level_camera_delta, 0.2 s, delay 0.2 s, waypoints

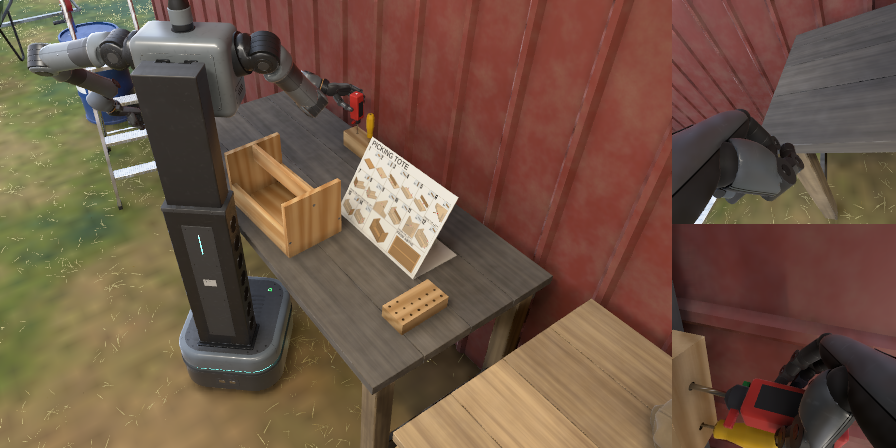R 61 1084 1966, 61 50 -62, 75 -11 66, 35, tips 3 19 122, 26 70 125, 6 73 125, -15 75 121. L -826 1173 1954, 22 97 -11, -43 -1 -90, 0, tips 37 -63 103, 25 -43 64, 6 -41 65, -13 -38 59. Base. Camera 2048, -1 66 76, 100 1 0

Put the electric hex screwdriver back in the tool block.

R500516500499500501484t508531492i499483495m500489497r501496500 L500499499500500500501t499498499i500500501m500500500r500500500 B500500500
